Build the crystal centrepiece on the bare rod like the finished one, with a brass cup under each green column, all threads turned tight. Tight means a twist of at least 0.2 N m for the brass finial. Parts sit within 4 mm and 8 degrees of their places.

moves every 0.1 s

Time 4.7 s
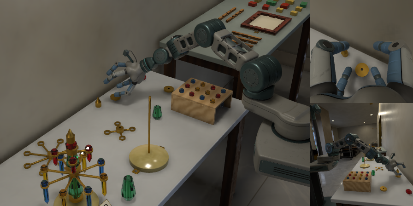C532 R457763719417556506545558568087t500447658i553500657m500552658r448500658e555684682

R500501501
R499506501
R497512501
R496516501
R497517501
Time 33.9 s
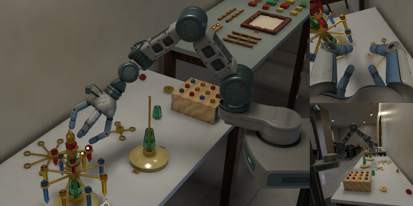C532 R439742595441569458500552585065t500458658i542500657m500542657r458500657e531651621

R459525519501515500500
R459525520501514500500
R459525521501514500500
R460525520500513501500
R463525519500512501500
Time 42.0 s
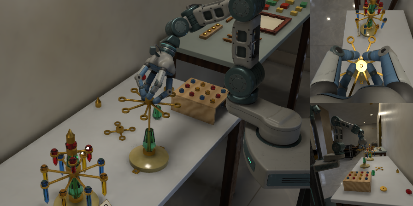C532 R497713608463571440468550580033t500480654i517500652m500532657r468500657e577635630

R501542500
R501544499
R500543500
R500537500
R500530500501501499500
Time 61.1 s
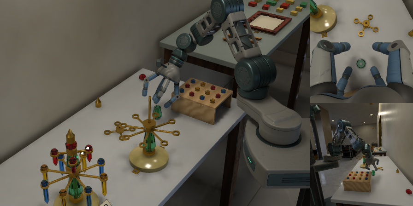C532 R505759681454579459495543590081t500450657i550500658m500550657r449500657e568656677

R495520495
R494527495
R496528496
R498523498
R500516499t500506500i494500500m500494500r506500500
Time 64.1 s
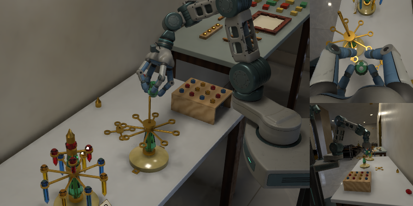C532 R499721638473579445461543581049t500471654i524500653m500539657r460500657e569640649

R496463460500491500500
R496464460500493500500
R496467461
R497469463
R498475471
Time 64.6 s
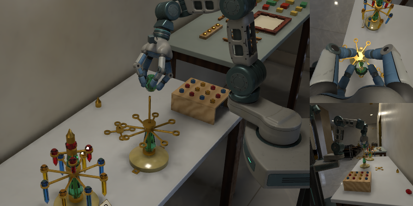C532 R498703617477579444454542578049t500471654i524500653m500539657r460500657e570636637

R499483481
R499491490
hold
hold
hold
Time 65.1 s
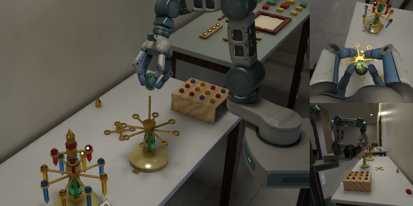C532 R498700613477579443454543578049t500471654i524500653m500539657r460500657e571636635

hold
hold
R499500492
R498501484500500499500
R498504482
R499507487
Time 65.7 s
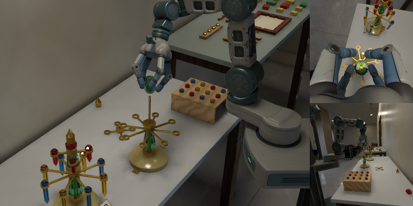C532 R497700608478579443455543578049t500471654i524500653m500539657r460500657e571636632

R500507494500499500500
R500507498
R500509500
R500512500
R500522500
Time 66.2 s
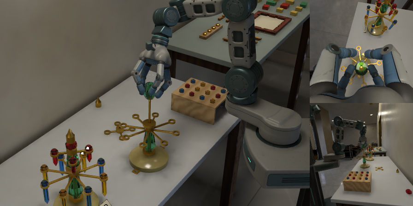C532 R497706607478579443454543578049t500471654i524500653m500539657r460500657e571636631

R500532500
R500539500
R501540500
R501536500
R501529501
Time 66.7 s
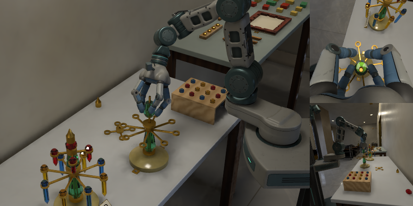C532 R497725606478579443454544577049t500471654i524500653m500539657r460500657e566637633

R500520501
R500513500t500499500i501500500
Rt500495501i506500501m500492497r509500497
Rt500487502i516500503m500502499r499500499
Rt500482503i522500504m500508500r493500500
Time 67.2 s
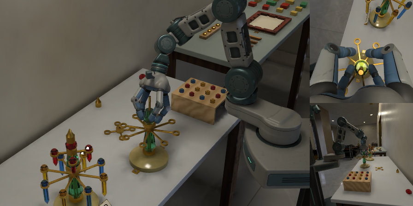C532 R497731607478579443454543578055t500466655i529500654m500540657r459500657e563638634

Ri519500503m500509500r492500500
Rm500509501r492500501
Rm500504500r496500500
R501498501m500501500r499500500
R503493508
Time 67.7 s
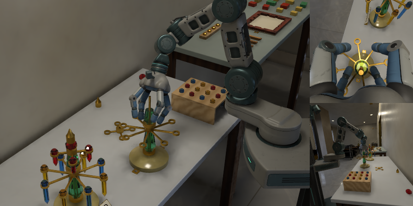C532 R497731607478579443454543578078t500452658i548500657m500549657r451500657e563637634

R506487517e511499509
R510480529
R513475539
R511477545
R508483548t500505500i495500500m500495500r504500500
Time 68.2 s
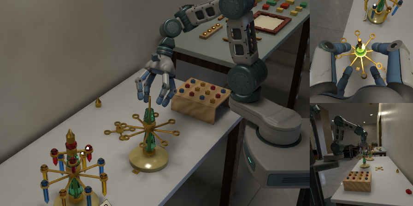C532 R502721623478579443454543578078t500452658i548500657m500549657r451500657e570637641

R501493548500502500500
R495505545500505500500r504500500
R486519538500509499500t500501500i499500500m500499500r501500500
R478530532500512499500t500504499i495500499m500494499r506500499
R472537523500509500500t500501500i499500500m500498500r503500500
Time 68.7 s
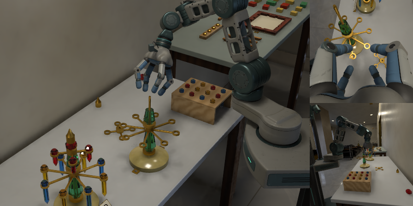C532 R499724644473579445462543582069t500457658i544500657m500545657r455500657e565642653

R469540516t500503499i495500499m500495499r505500499
R467542511t500499501i501500501m500501501r500500501
R466543508501501500500
R466543505
R467543503t500499500i501500500
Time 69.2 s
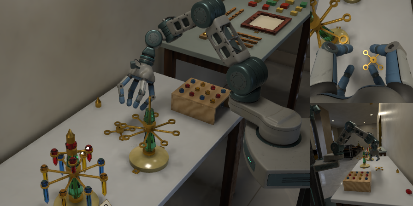C532 R480748652471579447467544584066t500458658i542500658m500543658r458500658e547657662

R468540503
R472536504501501501500
R479527505
R487518504
R494508502
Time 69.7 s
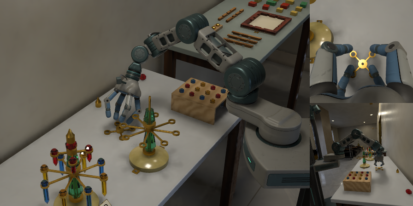C532 R468765654470580447467543584066t500457658i542500657m500543658r458500658e536673666

R498502501
hold
hold
R499506498
R498513496
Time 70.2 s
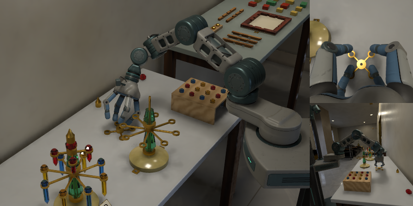C532 R467767654470580448467543584066t500457658i542500657m500543658r458500658e536674666

R497517496
R497517497
R499514498
R500510499501500500500t500507500i494500500m500493500r507500500
R500506500t500513500i488500500m500487500r513500500
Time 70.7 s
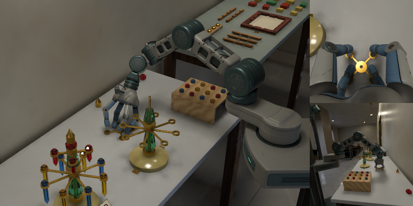C532 R466774653470580448467543584060t500461658i540500657m500540658r461500658e533678666

R500504500t500513500i488500500m500487500r513500500
R500502500t500506500i489500500m500494500r506500500
R500502500t500505499i495500500m500500499r499500499
Rt500502499i499500499m500495498r505500498
Rt500505498i496500498m500490497r510500497
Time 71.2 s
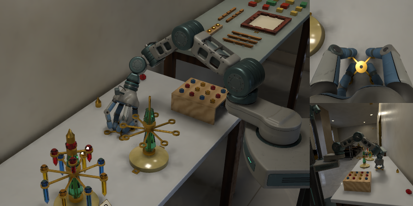C532 R466775653470580448467542585042t500472657i529500657m500533658r467500658e533679666

R500501500t500507497i491500496m500485495r515500495
Rt500507497i489500495m500483494r517500494
Rt500505498
Ri496500498
R500499500i499500500
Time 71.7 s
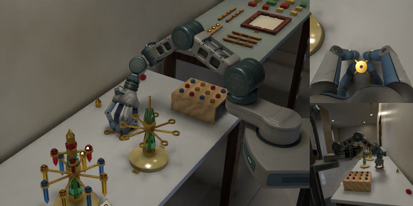C532 R466775653470580448467542585032t500480654i518500652m500532658r468500658e533679666

R500490500
R500478499
R501463498
R503453496
R505448494500501500500
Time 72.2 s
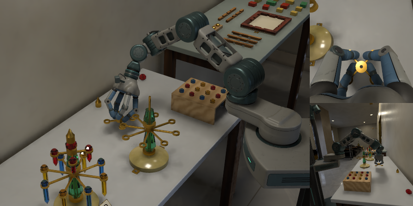C532 R467761652469580448468542585032t500480654i518500653m500532658r468500658e536670663

R508448491e519467489
R510449488e520469488
R512450486e520471486
R513451484500500500500e521472483
R516453483e523474482
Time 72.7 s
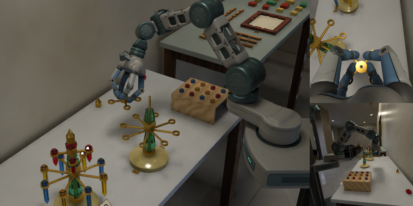C532 R473732644468580449469542585032t500480654i518500653m500532658r468500658e547652655

R519454481e525475481
R522456480e526477481
R524458478500500500500e528480480
R526461477500501499500
R527466478
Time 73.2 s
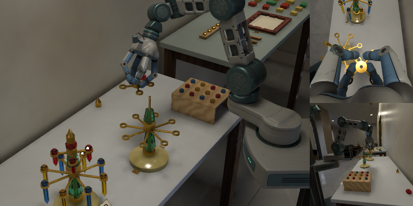C532 R486709633468581450470541586032t500480654i518500653m500532658r468500658e563640644

R526472479
R520480484499499500500
R513487489
R506494495
hold
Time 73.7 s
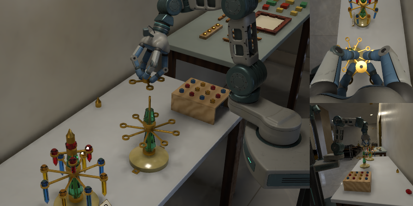C532 R494701627468580450470542586032t500480654i518500653m500532658r468500658e572636638

hold
hold
hold
R501500489
R503500479
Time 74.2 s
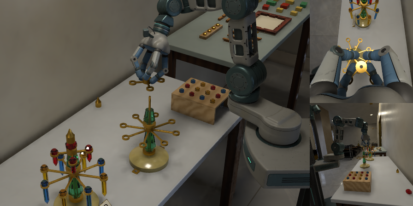C532 R494701624468580449470542585032t500480654i518500653m500532658r468500658e572636637

R504499470
R505499468
R505501469
R504503472
R503505481
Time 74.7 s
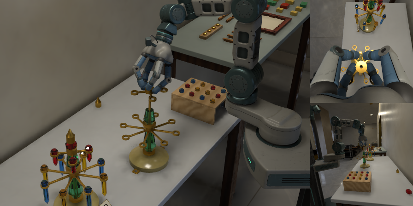C532 R496702609468580449469542586032t500480654i518500653m500532658r468500658e578635627

R501507491
R501508497
R500508499
R500511500
R500517501500500499500
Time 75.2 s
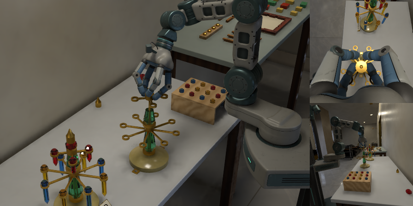C532 R497708607469580449469542585032t500480654i518500653m500532658r468500658e578635626

R500524500
R500528500
R501523500
R501515500
R501507500t500495501i505500501m500490496r510500496
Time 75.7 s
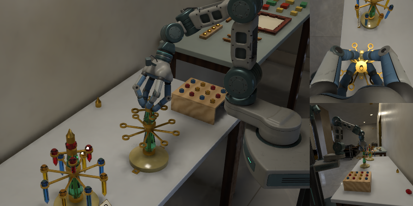C532 R497719607469580449470542585032t500480654i518500653m500531658r468500657e575635627

Rt500486503i515500504m500501499r500500499
Rt500481504i521500505m500508500r492500500
Rt500485502m500509500r492500500
Ri511500502m500508500r492500500
Rt500497500m500504500r496500500
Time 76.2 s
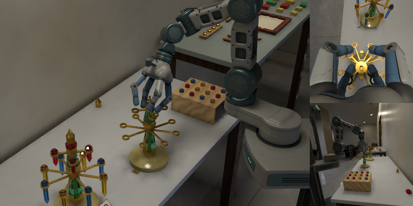C532 R497719607469580449470542585060t500461657i538500658m500540657r460500657e575635627

Ri502500500m500501500r499500500
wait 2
R503491505
R506482511500501500500
R508475523500505500500
R508473534500508500500
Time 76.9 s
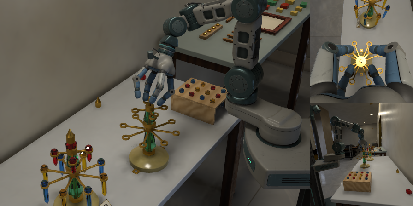C532 R498714611468580450471542586062t500460657i540500658m500541657r459500657e579635627

R506480544500511500500
R503490550500512500500t500494500i506500500m500506500r494500500
R500499552500513500500
R498504553500513500500t500495500m500505500
R498509552500514500500i503500500
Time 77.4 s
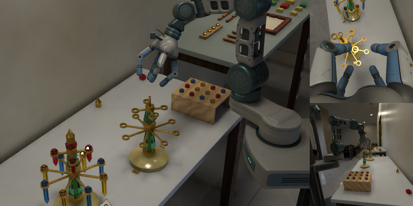C532 R500708639457581459492542590073t500454657i545500658m500546657r454500657e581635634

R497512552500515500500
R496515550500515500500
R496516550500515500500e497503521
R496518549500516500500
R496518548501516500500
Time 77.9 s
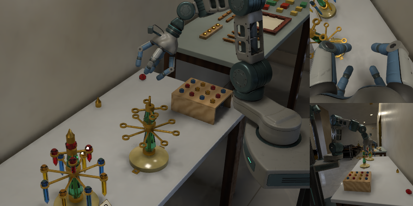C532 R497716666448580471518543589074t500454657i547500658m500547657r453500657e579637646

R495519547501516500500
R495520546501516500500
R495521546501516500500
R494520545501516501500
R494521545501516501500
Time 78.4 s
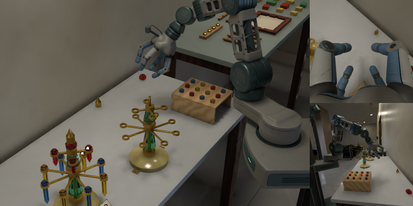C532 R494727692442580488542543580074t500454657i547500658m500547657r453500657e574641656

R495522545501516500500
R495522545501516501500
R494522544501516502500
R495523545501516503500
R494524545501516503500
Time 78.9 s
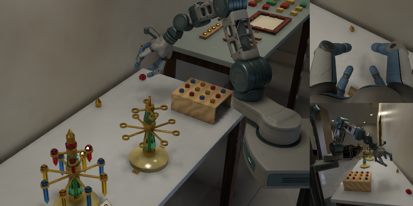C532 R492738714439579504561543566074t500454657i547500658m500547657r453500657e568649668

R494524546501516503500
R494524546501515503500
R495525546502515503500
R495525546502514503500
R494524545502514503500
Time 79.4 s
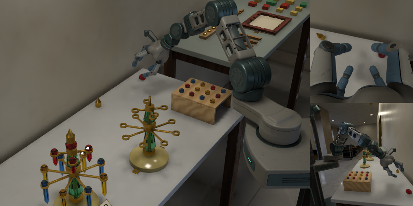C532 R489753743439576523576546546074t500454657i547500658m500547657r453500657e563663680

R494523545502513502500
R494521543502512501500
R495519539501510501500
R496513529501507501500
R497507519501505501500
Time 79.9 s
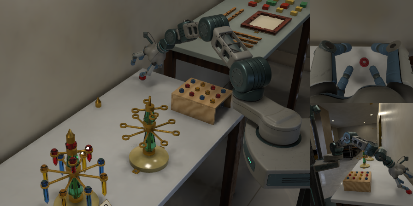C532 R488763763443575535582547532074t500454657i547500658m500547657r453500657e559682688

R497502509
hold
hold
hold
R497506501
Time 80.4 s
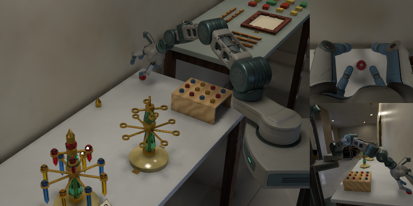C532 R487764767444574537583548530074t500454657i547500658m500547657r453500657e558685689

R496513502
R496518502
R497517502
R498514500
R499510500t500506500i494500500m500494500r506500500
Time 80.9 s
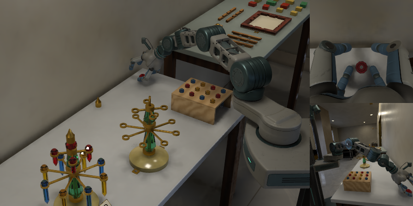C532 R485772768444574537583548530074t500454657i547500658m500547657r453500657e557693690

R500506500t500512500i488500500m500488500r512500500
R500504500t500512500i487500500m500488500r512500500
R500503500t500512500i487500500m500488500r512500500
Rt500501499i497500499m500498499r502500499
R500501500t500501499i496500498m500495498r505500498
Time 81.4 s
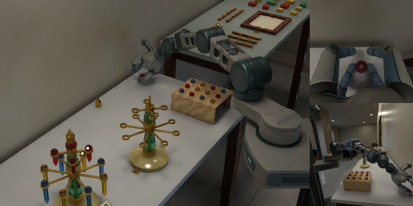C532 R485774768444574537583548530050t500467657i532500657m500536658r464500658e557695690

R500502500500500499500t500502498i493500496m500490496r510500496
Rt500505498m500489496r511500496
hold
hold
hold
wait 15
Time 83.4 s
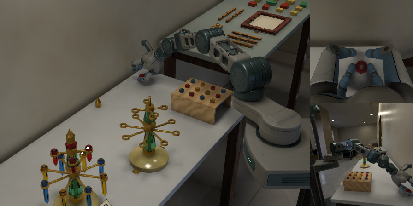C532 R485775768445575537583547530044t500472655i525500654m500535657r466500657e557695690

R500490499500499500500
R500479497500498500500
R501468488500495500500
R502465476500492500500
R504465465500490500500
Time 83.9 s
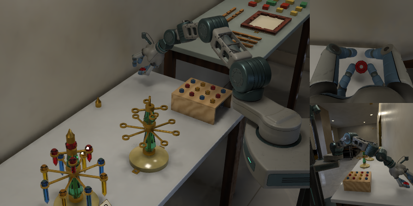C532 R486761761441574532580547537044t500472655i525500654m500535657r465500657e558682688

R504468459500488500500e512453486
R504471456500487500500
R505473455499487500500
R503475452499486499500
R503476452499485499500
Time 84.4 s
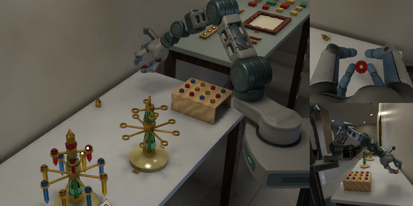C532 R488748739436574520571547553044t500472655i525500654m500535657r465500657e564660679

R503477452499485500500
R504478453499485500500
R503479452499485500500
R503480452499484500500
R503480453500484500500
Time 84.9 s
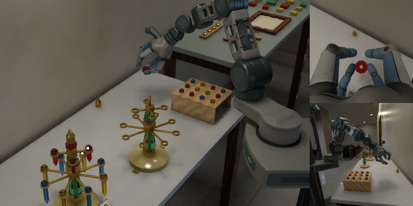C532 R490735711433574500552547571044t500472655i525500654m500535657r465500657e570648668

R503481453500484499500
R502481453499484499500
R502482453499485500500
R502482453499485500500e509490483
R502482452499484500500
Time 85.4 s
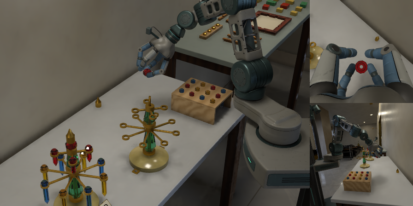C532 R492725685436574482531547583044t500472655i525500654m500535657r465500657e574641657

R502482453500484500500
R502482452500484500500
R501482450499485499500
R502482451499485499500
R502483451499485500500
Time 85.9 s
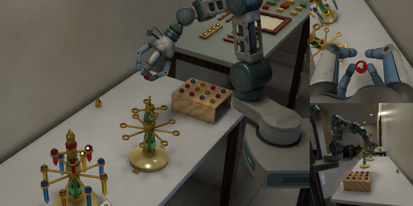C532 R493716659444575465507547588044t500472655i525500654m500535657r465500657e577637647

R501483450500485500500
R501483451500486500500
R501483450499487500500
R501482451499488500500
R501482451500488500500
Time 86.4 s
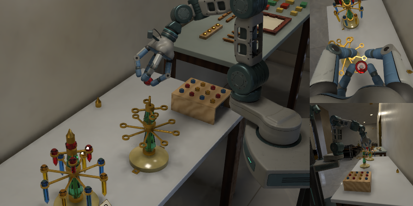C532 R495707634452574453487547587044t500472655i525500654m500535657r465500657e579635636

R501484454500489500500
R501486459499490500500
R501489470499493500500e501500495
R501493481500496500500
R501496491500498500500
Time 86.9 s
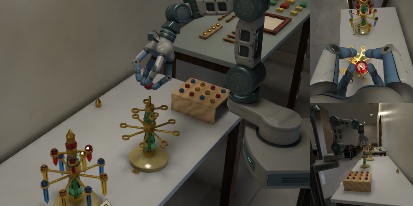C532 R496700615460575447474546585044t500472655i525500654m500535657r465500657e580635630

hold
hold
hold
hold
hold
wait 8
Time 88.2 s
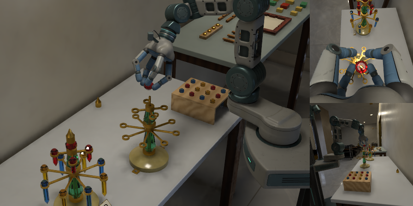C532 R496700614460575446474547584044t500472655i525500654m500535657r465500657e580635630

R501500491
R502501483
R502505482
R502508487501500499500
R501508494
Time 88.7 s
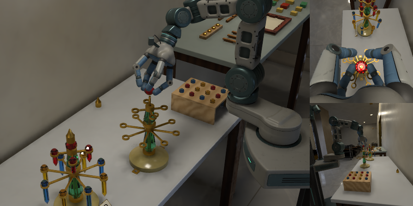C532 R496702608461575447474547584044t500472655i525500654m500535657r465500657e582635626

R501507498500500500500
R501507500
R500509501
R500515500
R500521500
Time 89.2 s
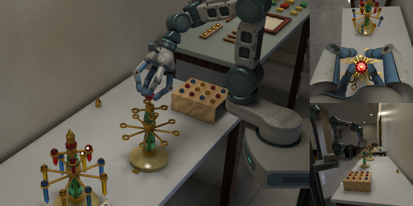C532 R497708607461575447474547585044t500472655i525500654m500535657r465500657e581635626

R500520500
R500514500t500499500r509500497
Rt500496501i504500501m500495498r505500498
Rt500489502i513500503m500504500r496500500
Rt500485503i518500504m500509501r491500501
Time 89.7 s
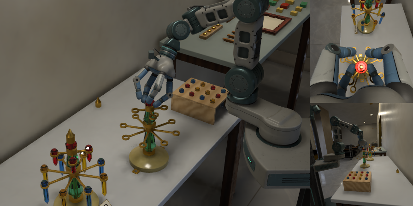C532 R497714608461575447474547585049t500467656i529500655m500535657r464500656e579635627

Rt500488502i516500503m500510501r490500501
Rm500508501r492500501
Rm500504500r496500500
R501499501m500501500r499500500
R505494507
